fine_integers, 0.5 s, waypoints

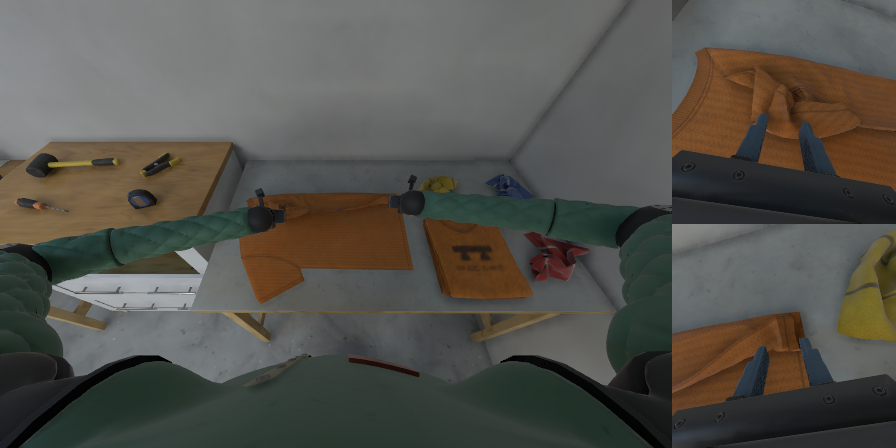R 788 -258 850, 70 0 -71, 0 -100 0, 39. L 714 239 855, 70 -1 -71, 0 -100 0, 39. Base. Head 0 53. Camera 138 0 1554, 60 0 -80, 0 -100 0
78835,-25817,84989,-29041,-33,-11955,3945,71390,23944,85518,29033,-43,11887,3926,0,0,0,0,9192

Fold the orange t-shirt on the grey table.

67835,-25784,90036,-29692,2,-10165,3945,59771,23932,91064,30077,-86,9073,3926,-2,4,-1,-13,9187
